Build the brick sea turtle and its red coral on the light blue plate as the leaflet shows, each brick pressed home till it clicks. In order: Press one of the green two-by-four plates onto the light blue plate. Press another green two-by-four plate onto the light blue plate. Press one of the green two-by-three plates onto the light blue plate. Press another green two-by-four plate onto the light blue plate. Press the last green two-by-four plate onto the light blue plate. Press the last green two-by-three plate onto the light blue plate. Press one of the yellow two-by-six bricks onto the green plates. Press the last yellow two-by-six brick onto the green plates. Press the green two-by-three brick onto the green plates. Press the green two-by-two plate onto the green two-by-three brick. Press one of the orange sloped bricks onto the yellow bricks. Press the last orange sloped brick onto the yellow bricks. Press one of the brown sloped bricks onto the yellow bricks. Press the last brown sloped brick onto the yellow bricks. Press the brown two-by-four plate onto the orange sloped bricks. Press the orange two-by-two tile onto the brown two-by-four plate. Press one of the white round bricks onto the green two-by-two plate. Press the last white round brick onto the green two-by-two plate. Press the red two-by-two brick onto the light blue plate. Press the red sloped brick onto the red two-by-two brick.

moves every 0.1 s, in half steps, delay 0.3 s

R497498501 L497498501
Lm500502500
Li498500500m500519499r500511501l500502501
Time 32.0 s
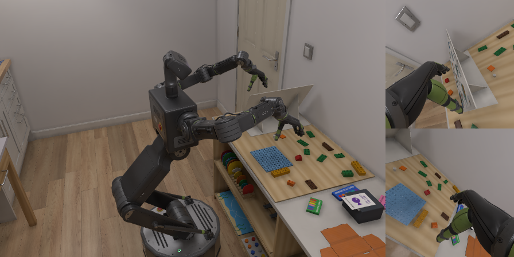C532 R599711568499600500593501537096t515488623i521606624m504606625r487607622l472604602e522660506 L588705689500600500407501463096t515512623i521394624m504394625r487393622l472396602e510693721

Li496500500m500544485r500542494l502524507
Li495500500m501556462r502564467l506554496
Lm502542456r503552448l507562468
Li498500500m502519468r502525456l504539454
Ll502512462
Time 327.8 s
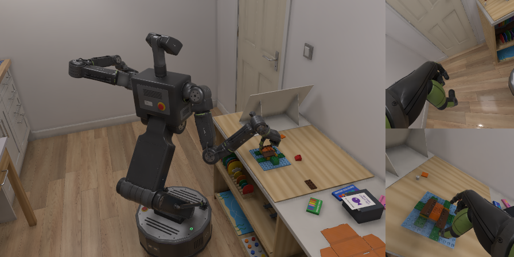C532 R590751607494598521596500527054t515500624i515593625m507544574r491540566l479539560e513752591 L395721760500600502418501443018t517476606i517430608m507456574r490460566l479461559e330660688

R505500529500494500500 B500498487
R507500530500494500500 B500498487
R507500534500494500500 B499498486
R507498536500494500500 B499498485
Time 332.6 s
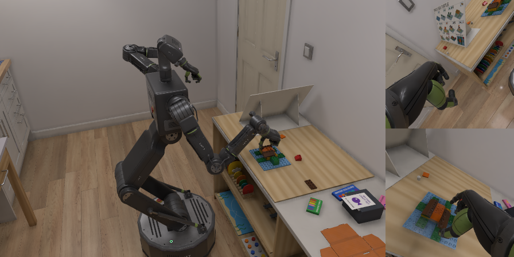C532 R590751608494598521596501527054t515500624i515593625m507544574r491540566l479539560e514751570 L495721752501600501401501516018t517476606i517430608m507456574r490460566l479461559e398660744

R505498535500494500500 B500498483
R506500532500494500500 B499498485
R507498530501494498500 B499498486
R505498529501494498500e507498523 B499498486
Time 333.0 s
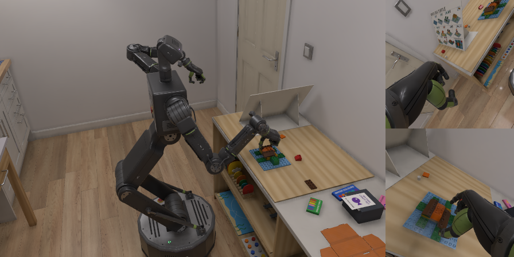C532 R590751608493598520596501526054t515500624i515593625m507544574r491540566l479539560e514750570 L501721748501600501402501521018t517476606i517430608m507456574r490460566l479461559e404660746

R503498527500494500500 B500498486
R504500525502496501500 B500498488
R505500523502496501500 B500499489
R504500520500496500500 B499499490
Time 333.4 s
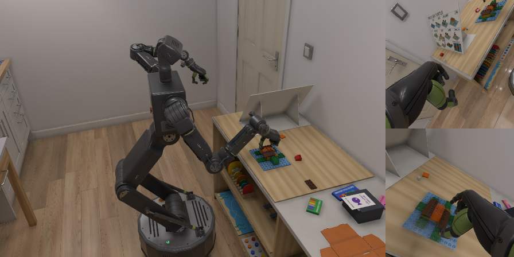C532 R590751608494598520596500527054t515500624i515593625m507544574r491540566l479539560e513749570 L506721745501600501403501525018t517476606i517430608m507456574r490460566l479461559e409660747

R502498520500496500500 B499499490
R500498517500496500500 B499499491
R502498513 B500499492
R502498511500498500500 B500499494
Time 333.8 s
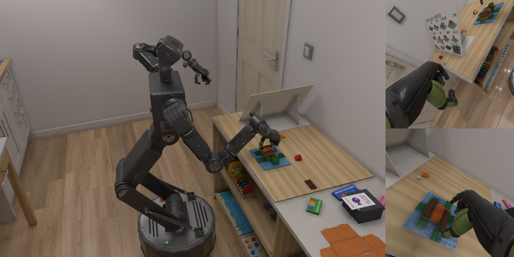C532 R590751608494598521596501526054t515500624i515593625m507544574r491540566l479539560e512748570 L509721743501600501404501528018t517476606i517430608m507456574r490460566l479461559e412660748

R503500510 B500499495
R501500509500498500500 B500499496
R500498506 B500499496
hold
